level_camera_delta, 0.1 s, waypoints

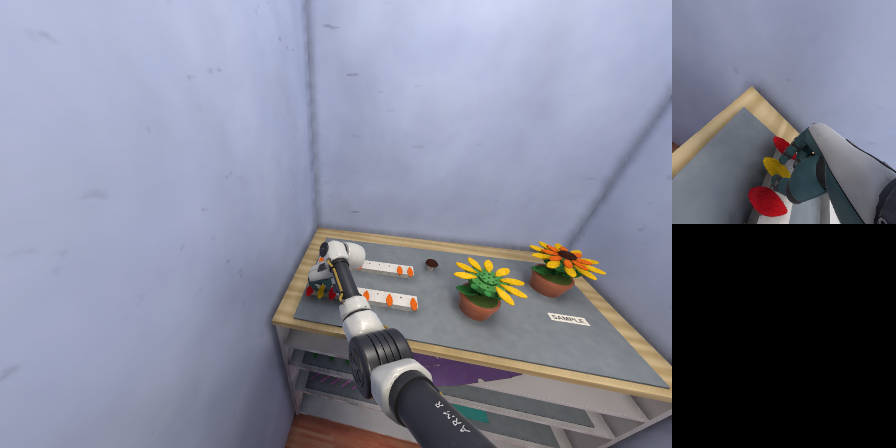R -54 631 566, 4 98 17, -98 0 21, 8, tips 15 31 124, 15 63 126, 6 43 71, -10 40 63, -21 39 57. Base. Head -10 31. Camera 678, 0 53 85, 100 0 0

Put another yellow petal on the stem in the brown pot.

R500500500500500500492t501508498i501491498m500500498r500500498l501500499 B500500500 E504500
